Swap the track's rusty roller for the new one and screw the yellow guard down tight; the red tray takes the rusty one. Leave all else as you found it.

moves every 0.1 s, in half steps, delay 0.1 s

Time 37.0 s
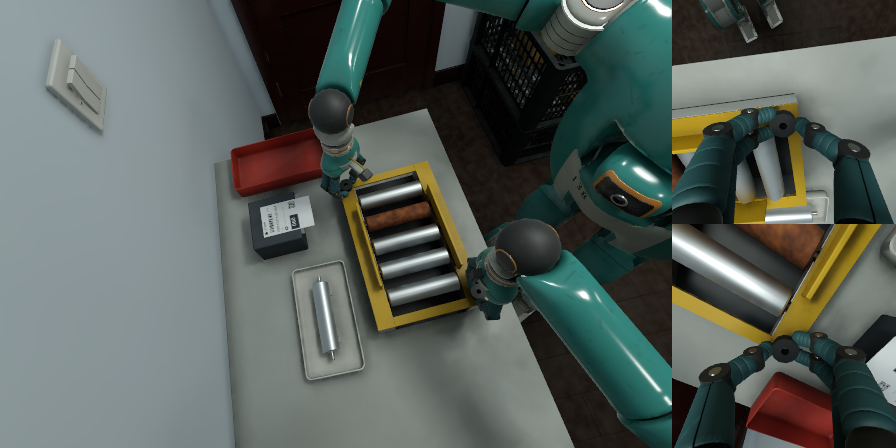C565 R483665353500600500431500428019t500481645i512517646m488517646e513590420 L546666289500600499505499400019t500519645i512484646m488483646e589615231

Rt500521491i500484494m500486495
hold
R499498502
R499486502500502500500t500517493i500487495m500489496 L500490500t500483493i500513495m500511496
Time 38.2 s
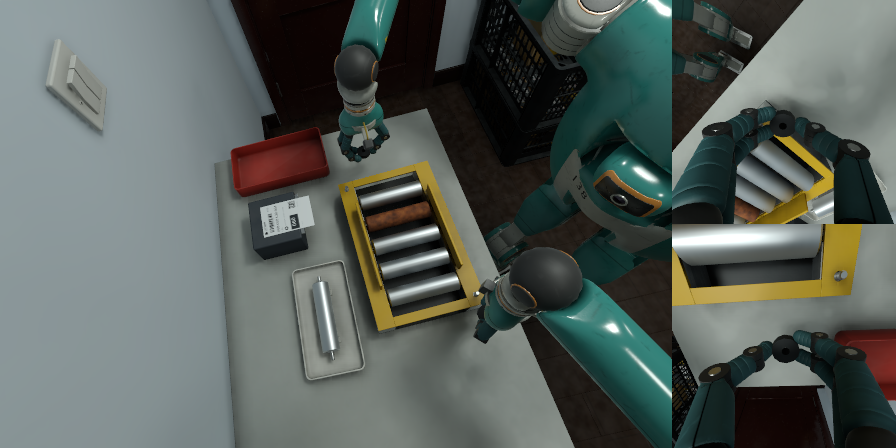C565 R495664376500600500401500486020t500481645i512518647m488518646e526583437 L546661277500600500438500422020t500520645i512483647m488482646e595611224

R542558574500570500500t500510496i500492497m500494498 L503528467500558500500
R529558550501546498500t500508498i500493498m500496499 L501546479500536500500
R512550521501522498500t500507498 L500564494
R501538504 L500564500
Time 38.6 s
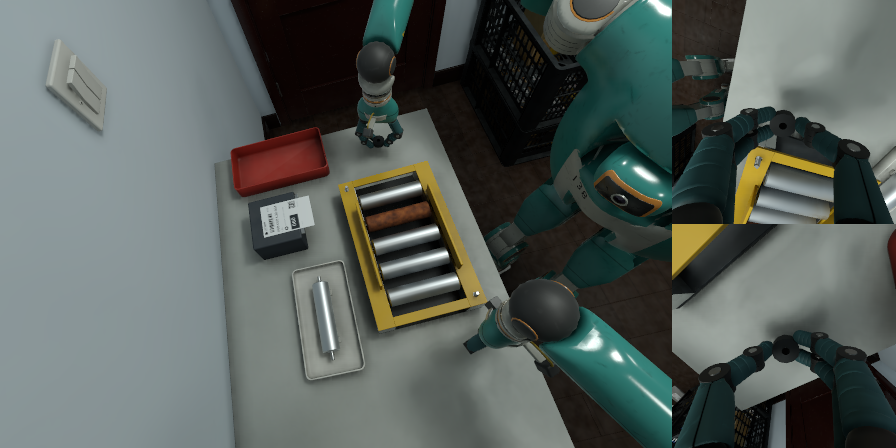C565 R503676389500600500405500530021t500481645i512518647m488518646e535580445 L547670271500600500414500450020t500520645i512483647m488482646e600613220

R499524502 L498552499499500502500
R500512500 L500538500
R500504500 L499524502
L500512500
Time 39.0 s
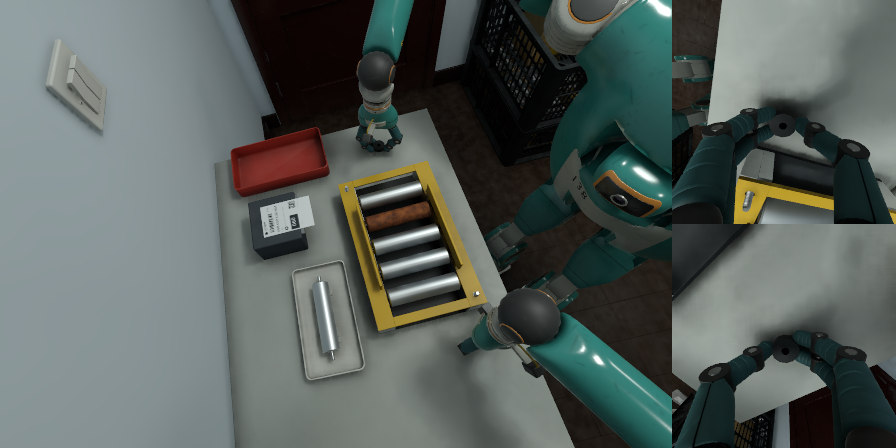C565 R502680390500600500405500531021t500480646i512518647m488518646e533582444 L547680271499600500413499450020t500520645i512483647m488482646e601619221

R500502500500500500500t500509497i500492498m500494499 L500504500
Rt500510496i500492497m500493498
hold
Rt500509497i500493498m500494498 Lt500491497i500507498m500506498
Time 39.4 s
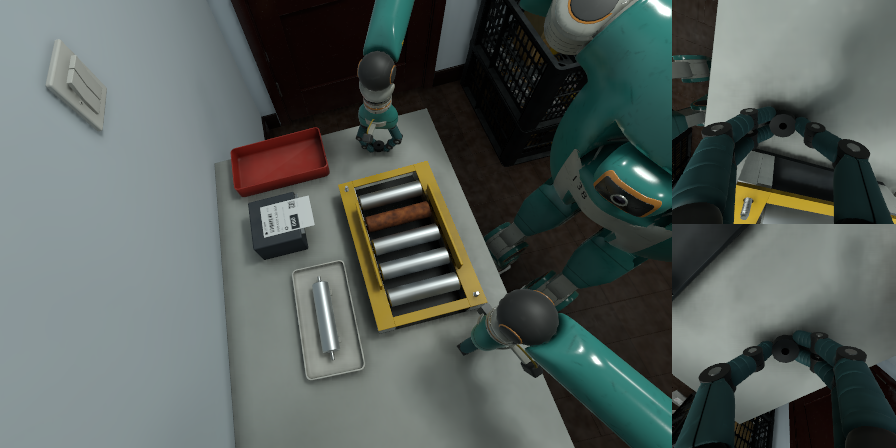C565 R502680390500600500405500531020t500481645i512518647m488518646e533582444 L547681271499600500413499450020t500520645i512483646m488482646e601620221

Rt500504499i500497499m500497499 Lt500496499i500503499m500503499
Rt500499500i500500501m500501500 Lt500501500i500499500m500499500
Rt500498500i500502500m500502500 Lt500502500i500498500m500498500
R500502500t500497500i500503500m500503500 Lt500503500i500497500m500497500
